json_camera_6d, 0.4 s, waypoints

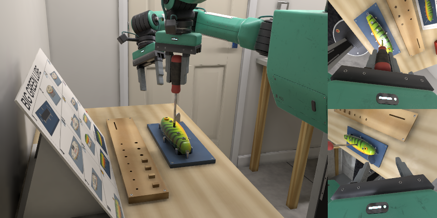R -40 -80 1026, 11 98 -16, -69 19 69, 70. L 34 -81 851, -3 94 34, -90 -17 39, 29. Base. Camera 387, 3 -94 -34
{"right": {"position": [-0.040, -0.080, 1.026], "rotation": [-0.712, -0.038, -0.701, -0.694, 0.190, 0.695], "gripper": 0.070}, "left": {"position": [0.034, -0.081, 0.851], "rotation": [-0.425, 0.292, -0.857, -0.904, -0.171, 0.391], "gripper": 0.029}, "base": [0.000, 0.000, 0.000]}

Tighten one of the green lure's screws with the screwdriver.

{"right": {"position": [-0.040, -0.079, 1.026], "rotation": [-0.712, -0.037, -0.701, -0.694, 0.186, 0.696], "gripper": 0.070}, "left": {"position": [0.034, -0.077, 0.851], "rotation": [-0.887, 0.130, -0.444, -0.462, -0.312, 0.830], "gripper": 0.019}, "base": [0.000, 0.000, 0.000]}
